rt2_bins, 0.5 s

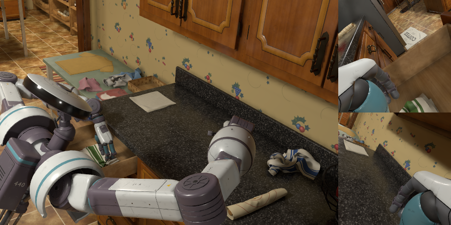R 750 -263 1078, 19 19 -96, 69 68 27, 26, tips 22 35 153, 30 81 155, 6 82 155. L 495 298 804, 7 0 -100, -1 100 -1, 33, tips 21 -31 153, 30 -85 155, 6 -85 155. Base. Camera -305 -1171 1957, 55 68 -47, 79 -60 6

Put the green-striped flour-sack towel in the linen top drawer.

0 128 128 128 128 128 128 199 128 128 128 128 128 128 128 128 128 129 127 100 128 128 128 181 128 128 128 128 128 128 128 128 128 128 128 128
